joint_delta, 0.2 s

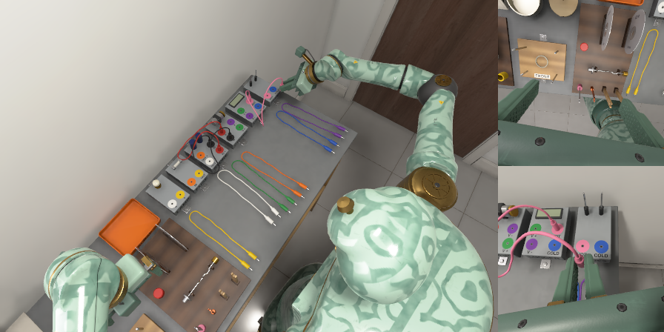R joints 104 74 -101 92 -98 43 -17, 624 -425 111, 64 24 -73, 36 -93 1, 11. L joints -4 125 37 111 164 -112 75, 416 328 314, 0 0 -100, 0 -100 0, 110. Torso joints 237. Base. Camera 215 219 974, 30 -34 -89, -74 -67 0

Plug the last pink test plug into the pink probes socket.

R485503504500517470495489 B500500500
